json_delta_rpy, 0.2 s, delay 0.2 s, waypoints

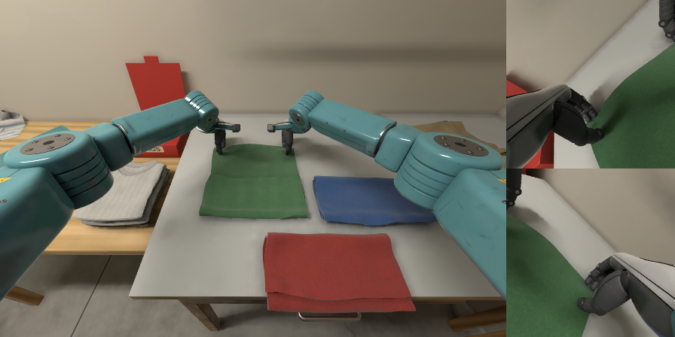R 720 -115 857, -2 0 -100, 100 0 -2, 26, tips 15 26 125, 21 68 125, 4 67 125. L 720 112 858, -2 0 -100, -100 0 2, 24, tips 15 -27 125, 21 -66 126, 4 -66 125. Base. Head 0 45. Camera 175 0 1299, 71 0 -71, 0 -100 0

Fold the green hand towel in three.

{"right": {"position": {"x": -0.9, "y": -0.4, "z": -4.2}, "rotation": {"roll": -0.1, "pitch": 0.6, "yaw": -0.1}, "grip": 0.19, "thumb": {"thumb_x": 0.0, "thumb_y": 4.9, "thumb_z": 0.0}, "index": {"index_x": 0.0, "index_y": -5.0, "index_z": 0.0}, "middle": {"middle_x": 0.0, "middle_y": -4.4, "middle_z": -0.1}}, "left": {"position": {"x": -1.3, "y": 0.2, "z": -4.7}, "rotation": {"roll": 0.1, "pitch": 0.5, "yaw": 0.0}, "grip": 0.14, "thumb": {"thumb_x": 0.0, "thumb_y": -6.0, "thumb_z": -1.0}, "index": {"index_x": 0.0, "index_y": 7.9, "index_z": -1.1}, "middle": {"middle_x": 0.0, "middle_y": 5.0, "middle_z": 0.0}}, "base": {"forward": -0.6, "left": 0.1, "turn_left": 0.0}, "head": {"pan": 0.0, "tilt": -0.1}}
